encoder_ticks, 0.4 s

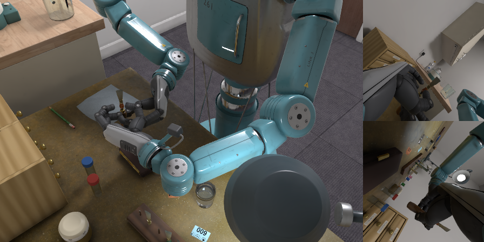R joints 81 4 -115 99 -27 -78 27, 538 86 152, 98 -18 -8, 19 98 5, 11, tips 15 32 125, 21 57 126, 5 58 125. L joints 50 25 -36 61 137 -69 -4, 544 78 206, -51 -85 9, -86 51 -5, 11, tips 17 -28 107, 18 -65 107, 7 -43 74. Torso joints 254. Camera 782 586 714, -44 -53 -72, -76 65 -1
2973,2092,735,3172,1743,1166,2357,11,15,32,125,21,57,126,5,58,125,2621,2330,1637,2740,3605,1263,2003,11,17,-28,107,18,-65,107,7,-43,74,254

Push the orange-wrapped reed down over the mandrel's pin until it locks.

2958,2087,754,3177,1757,1152,2365,0,17,48,120,20,45,121,5,54,124,2633,2373,1645,2753,3587,1256,2015,23,16,-19,107,16,-76,107,7,-43,74,254
